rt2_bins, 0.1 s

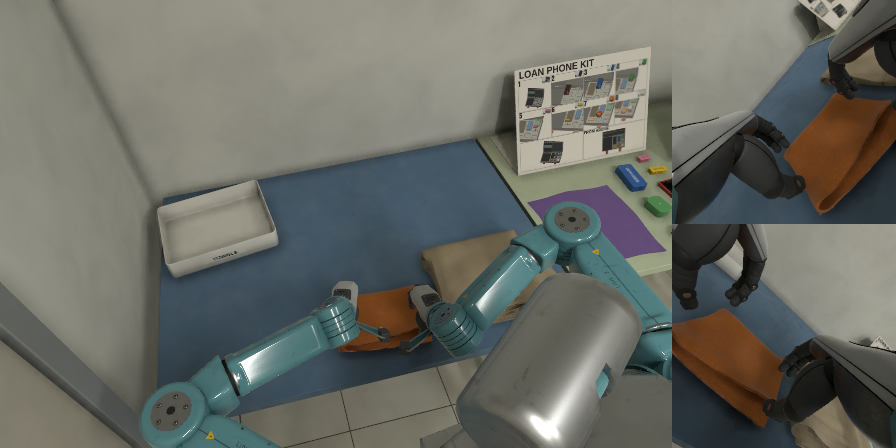R 455 -16 875, 14 -2 -99, 97 -19 14, 48, tips 16 18 124, 21 80 125, 4 83 125. L 506 126 895, 9 -4 -100, -93 36 -10, 49, tips 16 -17 124, 21 -79 125, 4 -83 125. Base. Camera 3 278 1781, 64 -18 -75, -33 -94 -6

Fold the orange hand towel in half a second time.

0 127 129 127 128 128 131 123 127 117 129 128 135 129 128 131 129 124 128 125 126 127 130 123 127 139 129 128 120 128 128 125 128 128 128 128
